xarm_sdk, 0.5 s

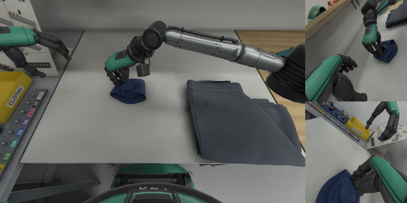R 455 123 849, 0 14 -99, 7 99 14, 0, tips 15 41 125, 21 53 126, 4 52 126, -13 47 122, -28 48 109. L 446 298 945, 13 -16 -98, -65 73 -21, 73, tips 15 -3 124, 21 -91 125, 4 -91 125, -13 -92 122, -27 -93 108. Base. Head 0 48. Camera 163 0 1209, 50 0 -86, 0 -100 0
right.set_servo_cartesian([454.8, 123.0, 848.6, 172.1, -0.4, 176.0])
right.set_gripper_position(0)
right.move_thumb(14.5, 40.8, 124.6)
right.move_index(21.4, 53.3, 126.3)
right.move_middle(4.0, 52.4, 125.5)
right.move_ring(-12.6, 46.9, 121.8)
right.move_little(-28.1, 48.5, 108.8)
left.set_servo_cartesian([445.8, 298.1, 944.5, -168.1, -0.3, -138.5])
left.set_gripper_position(649)
left.move_thumb(14.7, -2.8, 124.3)
left.move_index(21.4, -91.2, 125.4)
left.move_middle(3.8, -91.2, 125.4)
left.move_ring(-12.9, -91.7, 121.5)
left.move_little(-27.4, -92.9, 107.9)
base.move(0.0, 0.0, 0.0)
head.move(-0.1, 48.0)

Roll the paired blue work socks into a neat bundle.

right.set_servo_cartesian([454.2, 127.9, 842.8, 172.1, -0.4, 176.0])
right.set_gripper_position(5)
right.move_thumb(19.5, 75.3, 106.1)
right.move_index(19.1, 32.2, 116.3)
right.move_middle(4.9, 42.4, 120.5)
right.move_ring(-12.6, 47.9, 121.8)
right.move_little(-28.0, 49.9, 109.3)
left.set_servo_cartesian([445.9, 298.1, 944.5, -168.1, -0.2, -138.6])
left.set_gripper_position(651)
left.move_thumb(14.7, -2.6, 124.3)
left.move_index(21.3, -90.8, 125.4)
left.move_middle(3.9, -90.7, 125.4)
left.move_ring(-12.8, -91.1, 121.5)
left.move_little(-27.9, -92.7, 107.6)
base.move(0.1, 0.1, 0.0)
head.move(0.0, 48.0)
